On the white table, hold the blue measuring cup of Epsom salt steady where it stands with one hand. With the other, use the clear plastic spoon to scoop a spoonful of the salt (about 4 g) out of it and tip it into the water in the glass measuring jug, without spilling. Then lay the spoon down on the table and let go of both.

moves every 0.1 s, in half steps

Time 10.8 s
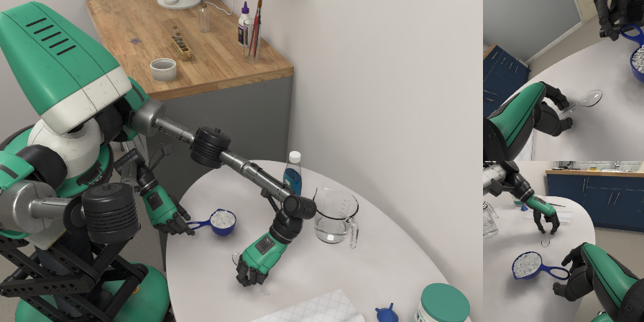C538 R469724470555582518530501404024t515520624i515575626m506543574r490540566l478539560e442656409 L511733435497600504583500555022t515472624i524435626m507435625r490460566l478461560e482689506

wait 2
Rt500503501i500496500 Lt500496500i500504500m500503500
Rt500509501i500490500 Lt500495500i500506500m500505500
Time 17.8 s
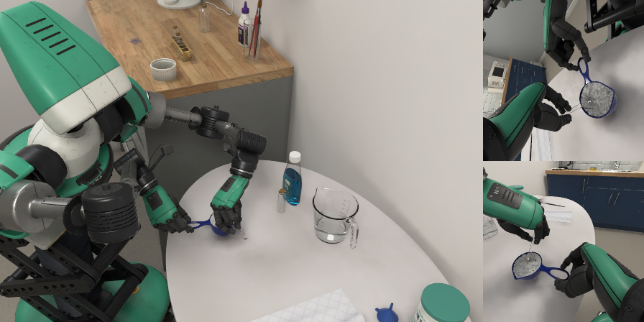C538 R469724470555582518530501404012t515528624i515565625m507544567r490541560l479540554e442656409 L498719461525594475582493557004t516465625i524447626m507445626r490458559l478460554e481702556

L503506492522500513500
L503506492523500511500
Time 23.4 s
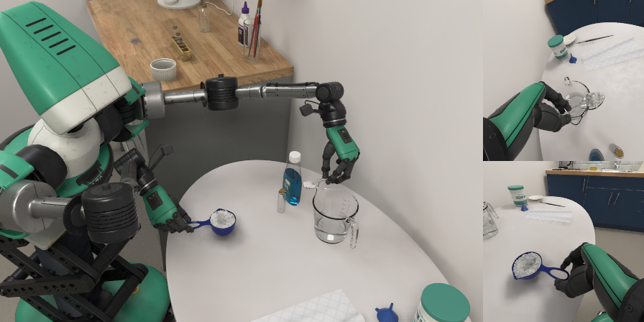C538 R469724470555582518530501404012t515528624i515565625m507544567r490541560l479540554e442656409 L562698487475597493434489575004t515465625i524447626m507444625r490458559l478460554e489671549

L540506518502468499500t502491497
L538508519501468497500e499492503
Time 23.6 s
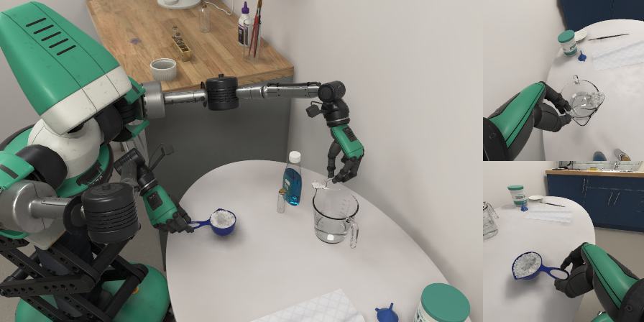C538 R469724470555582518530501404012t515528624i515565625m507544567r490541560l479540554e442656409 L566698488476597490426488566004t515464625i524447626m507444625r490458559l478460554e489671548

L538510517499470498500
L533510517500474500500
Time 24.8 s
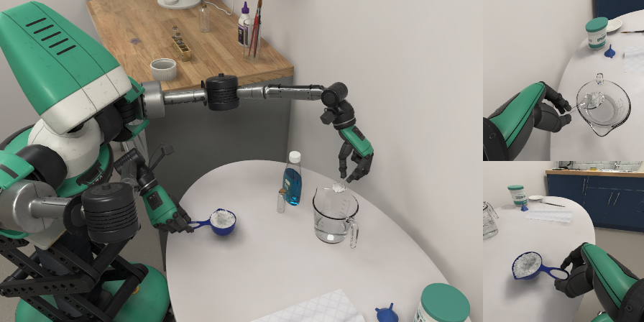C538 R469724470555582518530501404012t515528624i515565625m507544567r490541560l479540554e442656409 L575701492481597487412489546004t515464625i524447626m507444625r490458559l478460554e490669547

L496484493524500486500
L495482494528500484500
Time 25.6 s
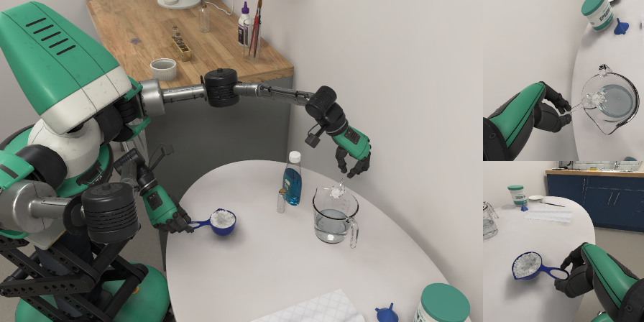C538 R469724470555582518530501404012t515528624i515565625m507544567r490541560l479540554e442656409 L574695490505596527410492543004t515465625i524447626m507444625r490458559l478460554e489664545

L491486487527500482500e501480484
L491488487528500484500e498484483
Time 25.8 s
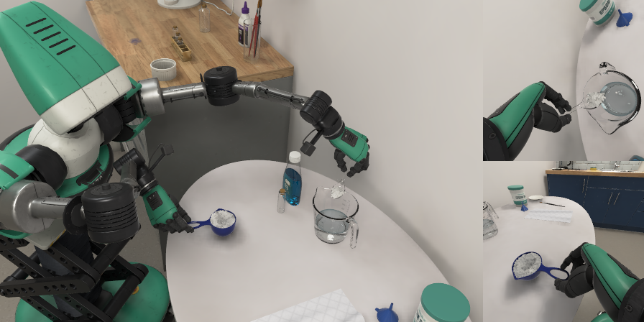C538 R469724470555582518530501404012t515528624i515565625m507544567r490541560l479540554e442656409 L573694489511593536410494542004t515465625i524447626m507444625r490458559l478460554e489662544

L490490485528500484500
L490490485530500483500
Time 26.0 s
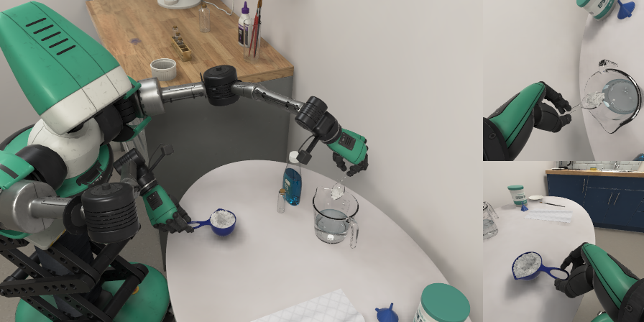C538 R469724470555582518530501404012t515528624i515565625m507544567r490541560l479540554e442656409 L572692488516588545409495542004t515464625i524447626m507444625r490458559l478460554e489661542

L489492483530500483500
L490494485530500483500
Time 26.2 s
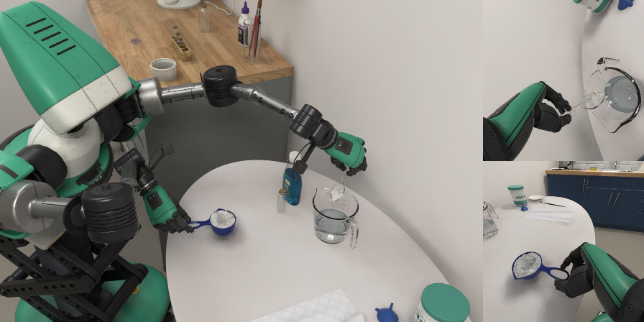C538 R469724470555582518530501404012t515528624i515565625m507544567r490541560l479540554e442656409 L572691487521581554409496541004t515464625i524447626m507444625r490458559l478460554e489660539

L489494483527500482500
L489494483527500482500
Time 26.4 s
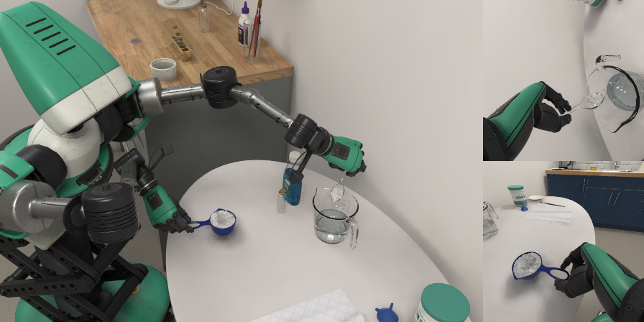C538 R469724470555582518530501404012t515528624i515565625m507544567r490541560l479540554e442656409 L571691486525576560409497541004t515464625i524447626m507444625r490458559l478460554e489660536

L489496483528500484500
L488498481530500483500
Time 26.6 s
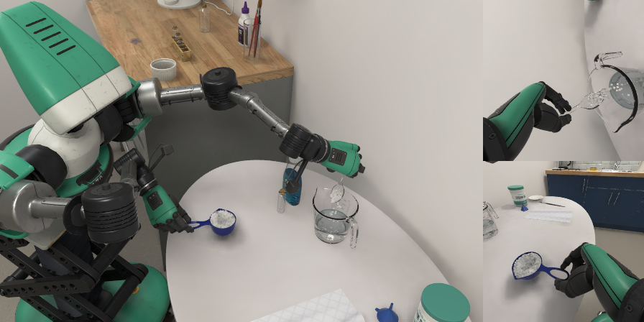C538 R469724470555582518530501404012t515528624i515565625m507544567r490541560l479540554e442656409 L570690484530566569409499541004t515464625i524447626m507444625r490458559l478460554e489659534

L488498481530500483500
L488500481529500481500e496494466
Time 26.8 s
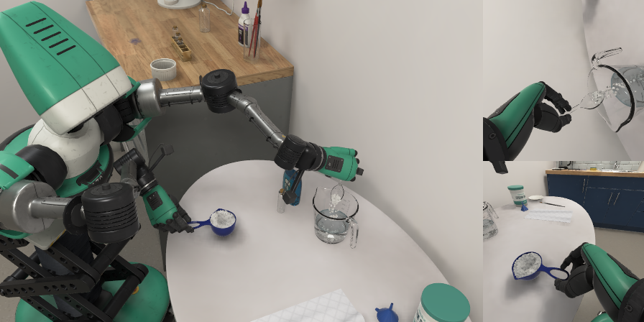C538 R469724470555582518530501404012t515528624i515565625m507544567r490541560l479540554e442656409 L569689483534556576409501541004t515464625i524447626m507444625r490458559l478460554e489659530

L488502481527500482500
L487504482528500484500
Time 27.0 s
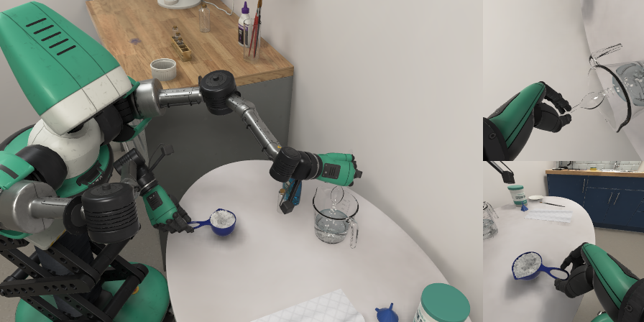C538 R469724470555582518530501404012t515528624i515565625m507544567r490541560l479540554e442656409 L568689481538546581409503541004t515464625i524447626m507444625r490458559l478460554e489659527

L487506482528500484500
L488506481530500483500
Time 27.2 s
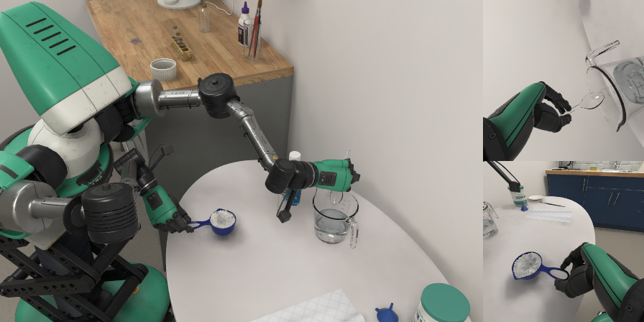C538 R469724470555582518530501404012t515528624i515565625m507544567r490541560l479540554e442656409 L567689479540535585409504541004t515464625i524447626m507444625r490458559l478460554e488660524

L489506483528500484500
L491504487521500488500
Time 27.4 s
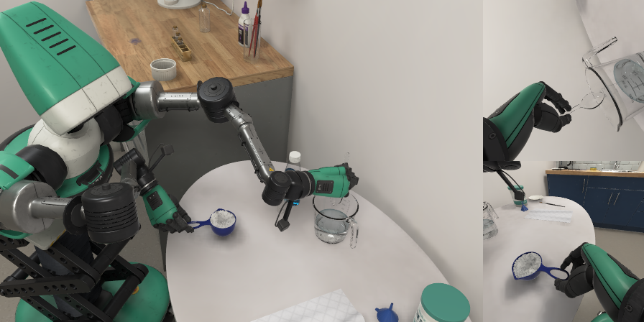C538 R469724470555582518530501404012t515528624i515565625m507544567r490541560l479540554e442656409 L566690477542524588409505542004t515464625i524447626m507444625r490458559l478460554e488661520

L494502492513500491500
hold
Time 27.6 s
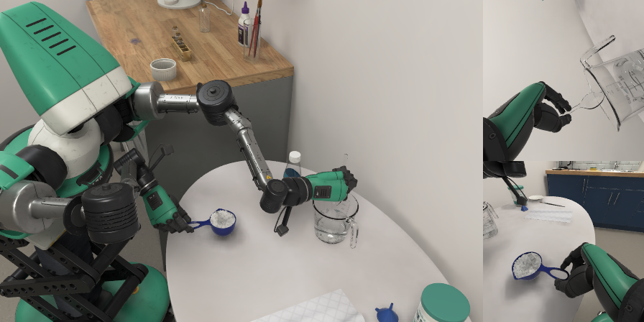C538 R469724470555582518530501404012t515528624i515565625m507544567r490541560l479540554e442656409 L565690476543518589410506542004t515464625i524447626m507444625r490458559l478460554e488662518

L499500498504500498500
hold
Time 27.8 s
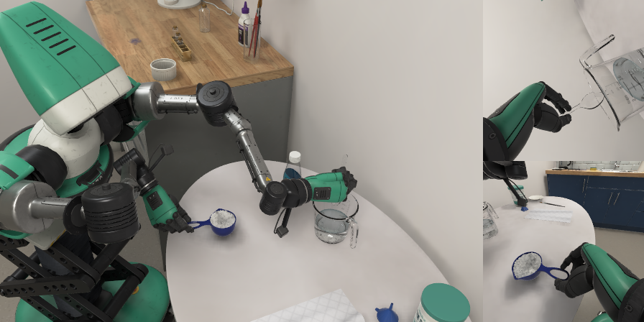C538 R469724470555582518530501404012t515528624i515565625m507544567r490541560l479540554e442656409 L565690476543516589410506542004t515464625i524447626m507444625r490458559l478460554e487662518

L500500500500500500500
L498498501
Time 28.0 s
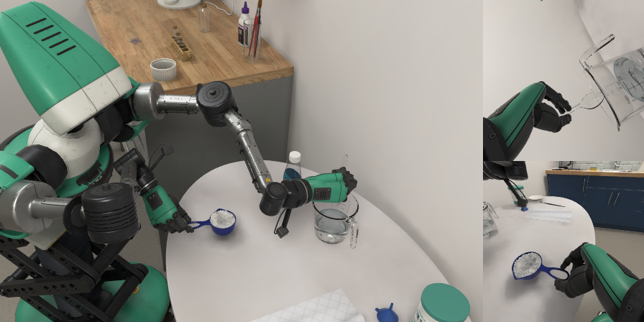C538 R469724470555582518530501404012t515528624i515565625m507544567r490541560l479540554e442656409 L565690476543516589410506542004t515464625i524447626m507444625r490458559l478460554e487662518

hold
hold
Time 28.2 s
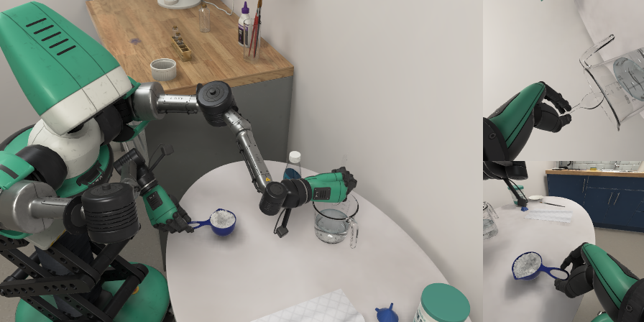C538 R469724470555582518530501404012t515528624i515565625m507544567r490541560l479540554e442656409 L565690476543516589410506542004t515464625i524447626m507444625r490458559l478460554e487662518

hold
hold
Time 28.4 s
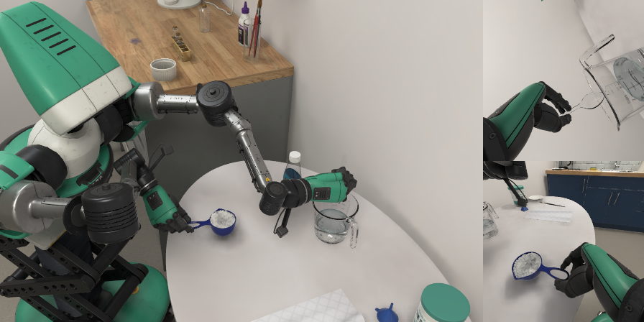C538 R469724470555582518530501404012t515528624i515565625m507544567r490541560l479540554e442656409 L565690476543516589410506542004t515464625i524447626m507444625r490458559l478460554e487662518

hold
hold
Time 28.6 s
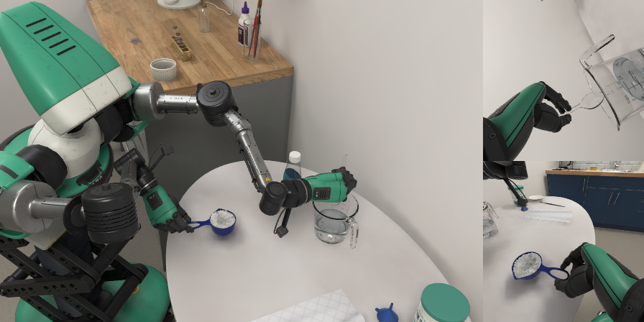C538 R469724470555582518530501404012t515528624i515565625m507544567r490541560l479540554e442656409 L565690476543516589410506542004t515464625i524447626m507444625r490458559l478460554e487662518

hold
hold
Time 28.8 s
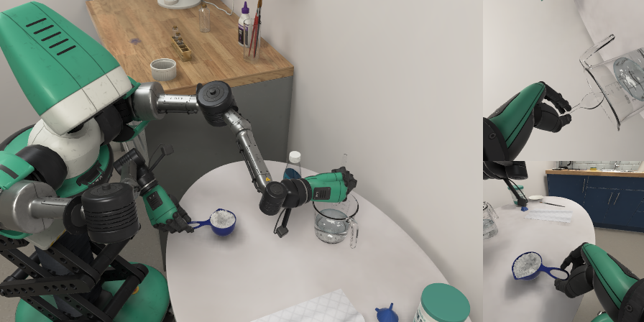C538 R469724470555582518530501404012t515528624i515565625m507544567r490541560l479540554e442656409 L565690476543516589410506542004t515464625i524447626m507444625r490458559l478460554e487662518

hold
hold
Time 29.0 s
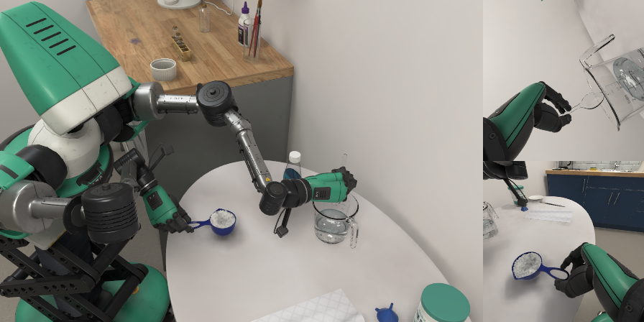C538 R469724470555582518530501404012t515528624i515565625m507544567r490541560l479540554e442656409 L565690476543516589410506542004t515464625i524447626m507444625r490458559l478460554e487662518

hold
hold
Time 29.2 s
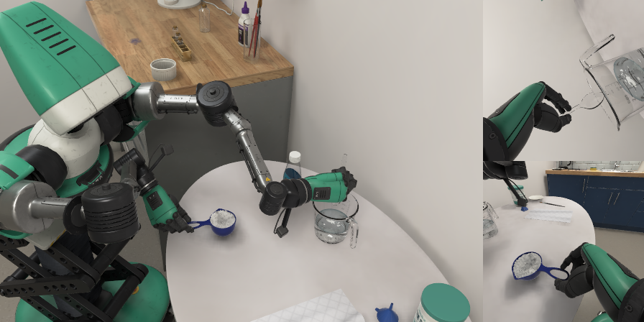C538 R469724470555582518530501404012t515528624i515565625m507544567r490541560l479540554e442656409 L565690476543516589410506542004t515464625i524447626m507444625r490458559l478460554e487662518

hold
hold
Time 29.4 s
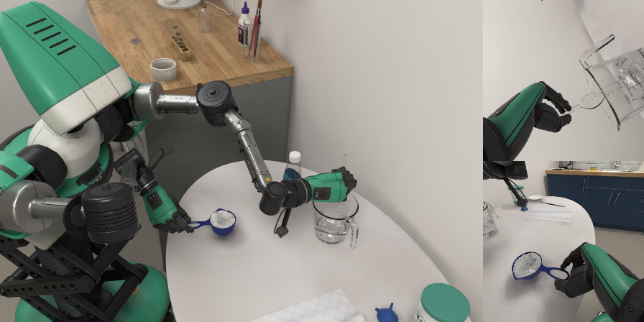C538 R469724470555582518530501404012t515528624i515565625m507544567r490541560l479540554e442656409 L565690476543516589410506542004t515464625i524447626m507444625r490458559l478460554e487662518

hold
hold
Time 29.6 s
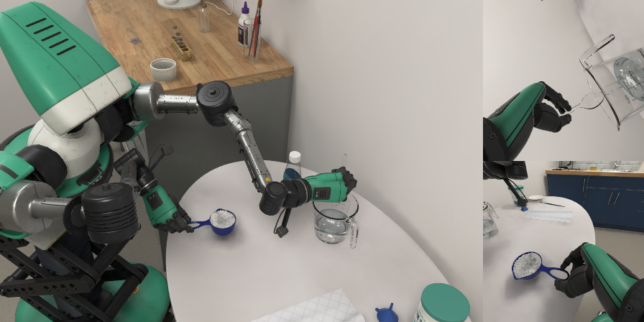C538 R469724470555582518530501404012t515528624i515565625m507544567r490541560l479540554e442656409 L565690476543516589410506542004t515464625i524447626m507444625r490458559l478460554e487662518

hold
hold
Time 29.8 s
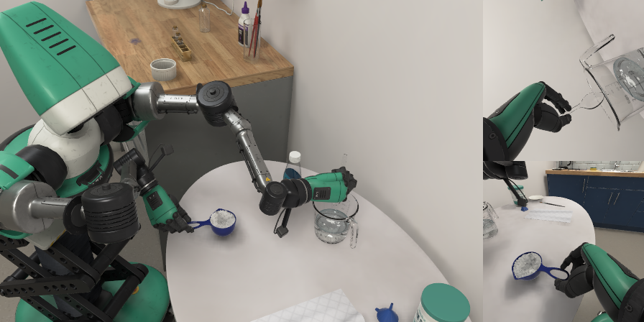C538 R469724470555582518530501404012t515528624i515565625m507544567r490541560l479540554e442656409 L565690476543516589410506542004t515464625i524447626m507444625r490458559l478460554e487662518

hold
hold
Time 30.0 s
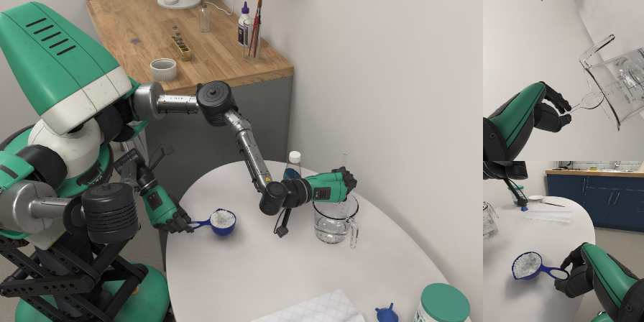C538 R469724470555582518530501404012t515528624i515565625m507544567r490541560l479540554e442656409 L565690476543516589410506542004t515464625i524447626m507444625r490458559l478460554e487662518

hold
L499496498499502503500
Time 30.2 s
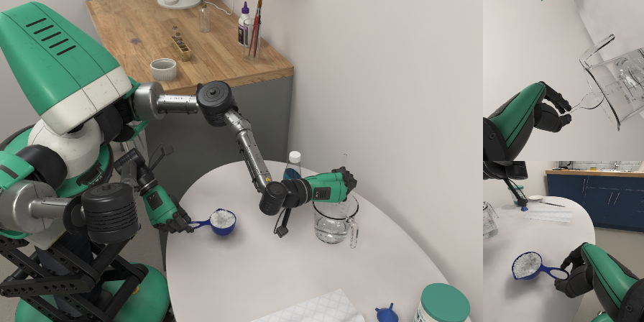C538 R469724470555582518530501404012t515528624i515565625m507544567r490541560l479540554e442656409 L565690476543516589410506542004t515464625i524447626m507444625r490458559l478460554e487662518

L497490499499508507500
L496482500500514513500
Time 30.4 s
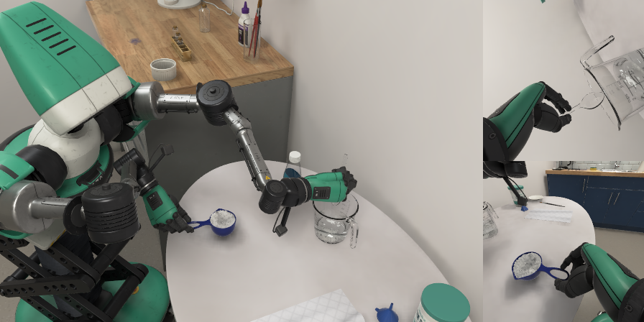C538 R469724470555582518530501404012t515528624i515565625m507544567r490541560l479540554e442656409 L565689476544518588410504544004t515464625i524447626m507444625r490458559l478460554e488661519

L493474499499518521500
L490470498499522525500
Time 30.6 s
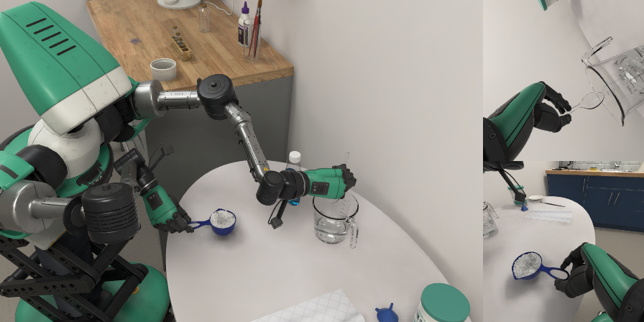C538 R469724470555582518530501404012t515528624i515565625m507544567r490541560l479540554e442656409 L565687476548521585413498550004t515464625i524447626m507444625r490458559l478460554e488658523

L489466496499526525500e499466547
L489468496499526525500e496468547
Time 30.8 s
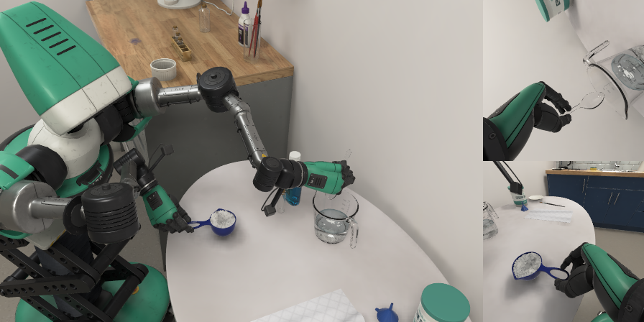C538 R469724470555582518530501404012t515528624i515565625m507544567r490541560l479540554e442656409 L564684475554526580419490558004t515464625i524447626m507444625r490458559l478460554e488655528

L487470497497526526500
L484480495498526528500
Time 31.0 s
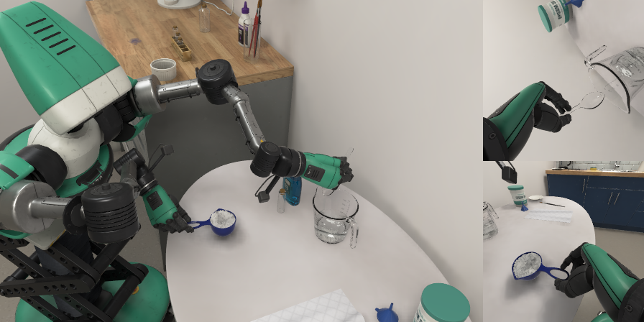C538 R469724470555582518530501404012t515528624i515565625m507544567r490541560l479540554e442656409 L563681474559531575426483565004t515464625i524447626m507444625r490458559l478460554e488652533

L481488489498526528500
L474498484499526525500
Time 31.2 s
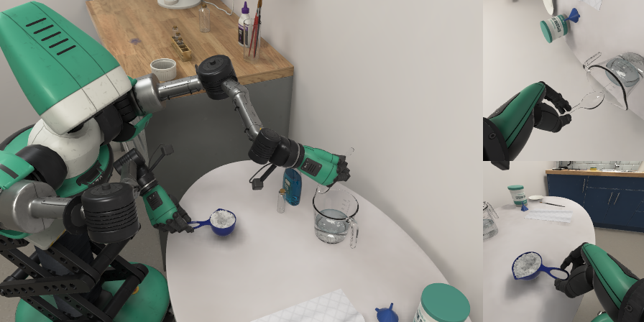C538 R469724470555582518530501404012t515528624i515565625m507544567r490541560l479540554e442656409 L561680473562538569435477572004t515464625i524447626m507444625r490458559l478460554e487651536

L471506481499526525500
L468510480498526528500
